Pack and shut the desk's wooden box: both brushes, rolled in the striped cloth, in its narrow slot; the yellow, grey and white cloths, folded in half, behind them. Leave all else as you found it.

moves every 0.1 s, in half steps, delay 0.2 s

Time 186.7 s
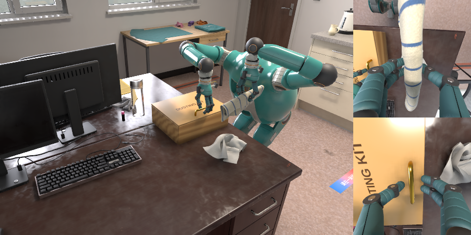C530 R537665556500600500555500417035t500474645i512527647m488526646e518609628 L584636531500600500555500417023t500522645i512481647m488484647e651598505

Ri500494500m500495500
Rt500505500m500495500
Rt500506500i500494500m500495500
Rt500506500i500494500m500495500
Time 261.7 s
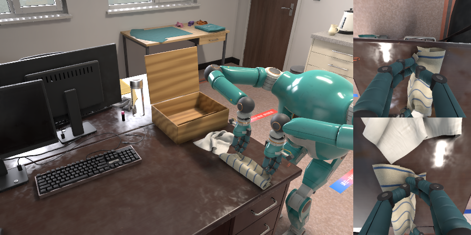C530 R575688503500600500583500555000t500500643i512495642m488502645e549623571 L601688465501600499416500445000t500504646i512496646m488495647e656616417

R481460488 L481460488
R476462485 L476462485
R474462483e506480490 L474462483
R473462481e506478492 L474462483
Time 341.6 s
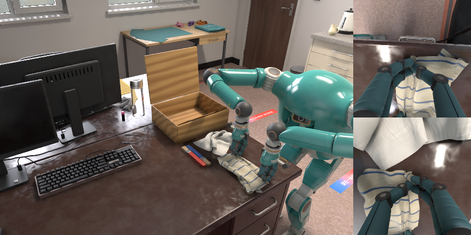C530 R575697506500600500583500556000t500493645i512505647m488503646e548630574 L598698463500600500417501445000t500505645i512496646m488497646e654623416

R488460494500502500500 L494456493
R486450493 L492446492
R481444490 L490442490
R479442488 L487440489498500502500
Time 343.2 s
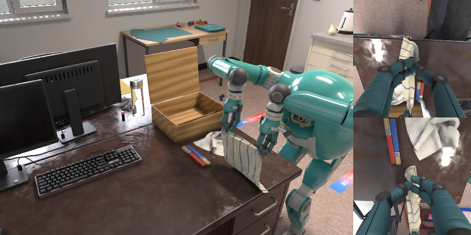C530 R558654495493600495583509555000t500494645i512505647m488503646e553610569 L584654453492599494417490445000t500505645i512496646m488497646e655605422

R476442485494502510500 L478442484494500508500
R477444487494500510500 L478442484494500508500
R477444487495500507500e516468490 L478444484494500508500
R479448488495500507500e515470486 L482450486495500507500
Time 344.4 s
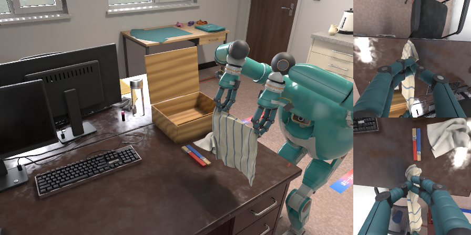C530 R547627487480597487581524553000t500494645i512505647m488503646e559598563 L574627447480597486419475446000t500505645i512495646m488497646e652595429

hold
hold
R498502500500500500500
hold
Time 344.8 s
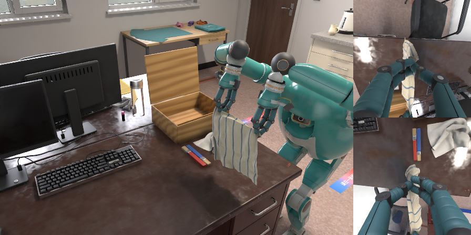C530 R547627487480597487581524553000t500494645i512505647m488503646e559598563 L574627447480597486419475446000t500505645i512495646m488497646e652595429

hold
hold
hold
hold
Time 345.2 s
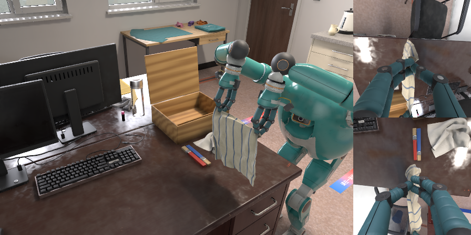C530 R547627487480597487581524554000t500494645i512505647m488503646e559598563 L574627447480597486419475446000t500505645i512495646m488497646e652595429

hold
hold
hold
hold
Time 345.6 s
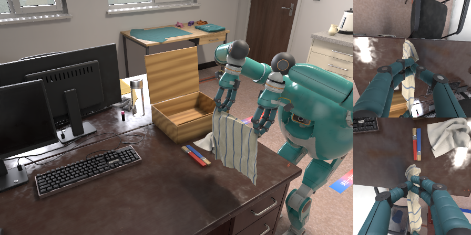C530 R547627487480597487581524553000t500494645i512505647m488503646e559598563 L574627447480597486419475446000t500505645i512495646m488497646e652595429

hold
hold
R498510500 L500510500
R498520500502500498500 L500520500502500498500
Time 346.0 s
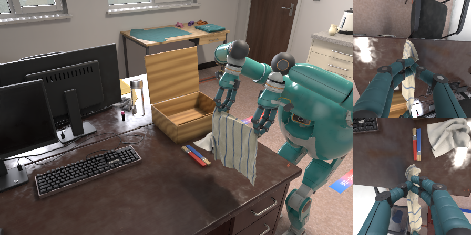C530 R547627487480597487581524553000t500494645i512505647m488503646e559598563 L574627447480597486419475446000t500505645i512495646m488497646e652595429

R500532500503500495500 L500530500503500495500
R502540500505500495500 L500540502505500493500
R509546504506500492500 L507548505505500493500
R514550509506500492500 L514550509505500493500
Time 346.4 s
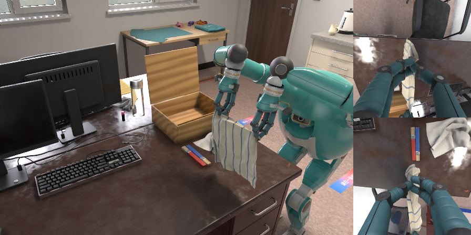C530 R548631487482598488581521554000t500494645i512505647m488503646e558600563 L574631447482598488419478446000t500505645i512495646m488497646e651597428

R522548516505500493500e489516515 L522548516506500492500
R529546520505502493500 L529546520506500492500e513508487
R532544523505502493500 L534544521505500493500e515508486
R532544522505500493500 L532542522503500493500
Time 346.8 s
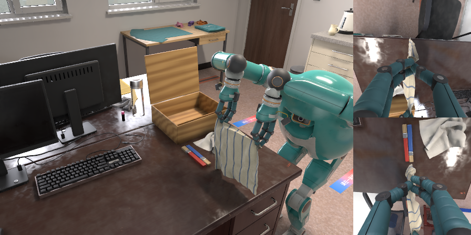C530 R552642490488599492582514555000t500494645i512505647m488503646e556605565 L578642450487599492418485445000t500505645i512496646m488497646e652601425

R532542522505500493500 L531542520505500493500
R532542522503500493500 L531540520505500495500
R532540522503500495500 L534540521503500495500
R532540522503500495500 L534540521503500495500
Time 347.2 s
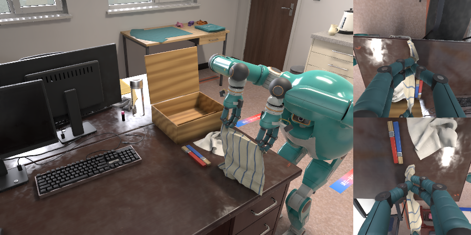C530 R559651495493600495583509555000t500494645i512505647m488503646e554609568 L585651454492600495417491445000t500505645i512496646m488497646e655603422

R532538522503500495500 L534540521503500495500
R534538523503500495500e495510513 L534540521503500495500
R534538523505500495500e495510513 L534538523503500495500
R534540523505500495500e494514512 L534540523505500495500
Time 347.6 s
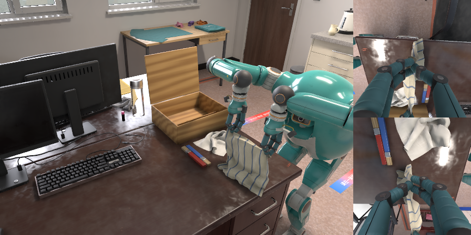C530 R566660499496600497583505555000t500494645i512505647m488503646e552613572 L593660459495600497417494445000t500505645i512496646m488497646e657607420

R534540523503500495500e495516507 L534540521505500495500
R534538521503500495500e494514512 L534538521503500495500
R532540523 L534538521
R532540523 L534540521
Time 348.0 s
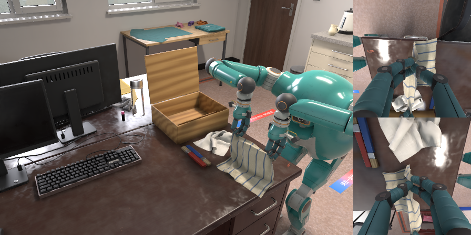C530 R574669505499600500584501555000t500494645i512505647m488503646e551615574 L600669464499600500417499444000t500505645i512496646m488497646e659610418

R534540523 L534542523
R534538521 L534540523
R534540521 L534540521
R534540523 L534540521
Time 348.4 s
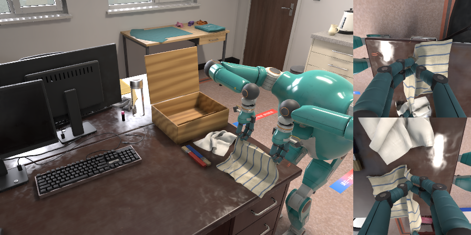C530 R581678510500600501584500555000t500494645i512505647m488503646e550619576 L608678469499600500417499444000t500505645i512496646m488497646e660613416

R534540523 L534538523e498508498
R532538523 L534538523
R534538523 L534538523
R534538523 L534538523
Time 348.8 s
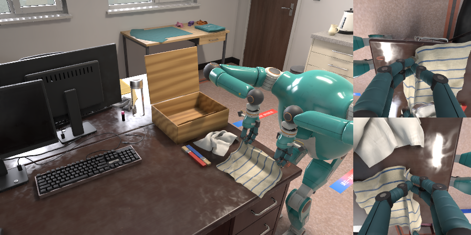C530 R589687515500600501584500555000t500494645i512505647m488503646e549623576 L615686474499600499417499444000t500505645i512496646m488497646e660615415

R531532520e499510494 L531532520
R527526519 L526528517
R520520514 L521520512
R512514509500500498500 L514514509
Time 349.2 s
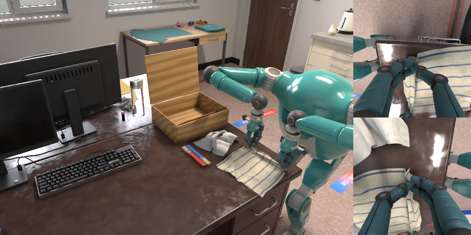C530 R596694519500600501584500555000t500494645i512505647m488503646e548627575 L622694479499600500417499444000t500505645i512496646m488497646e658619415

R505508505
hold
R500500500
hold
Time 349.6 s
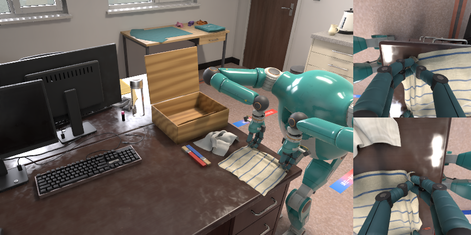C530 R598697521501600500584499555000t500494645i512505647m488503646e548628575 L625697481499600500417499445000t500505645i512496646m488497646e657621415

Rt500528482m500480488
Rt500519489i500486492m500488493
Rt500500497i500503498m500505498
Rt500486500i500515500m500517500
Rt500483501i500517501m500519501
Rt500484502i500515501
Rt500493501i500506501m500507501
Rt500499500i500501500m500501500
